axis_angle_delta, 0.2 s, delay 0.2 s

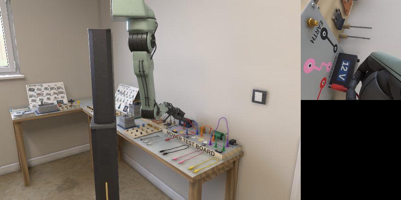R 493 498 100, 81 -11 -57, 14 99 0, 0, tips 23 47 129, 25 62 131, 8 54 75, -14 52 67. Base. Camera -58 -1091 671, 16 96 -23, 99 -16 0

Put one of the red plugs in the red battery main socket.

position: -0.2 0.1 -0.5; rotation: -0.71 0.71 0.06 0.1; gripper: 0.0; thumb: 0.4 2.5 -1.7; index: 0.6 -2.4 -1.9; middle: 0.0 0.0 0.0; ring: 0.0 -0.1 0.1
base: 0.0 0.0 0.0
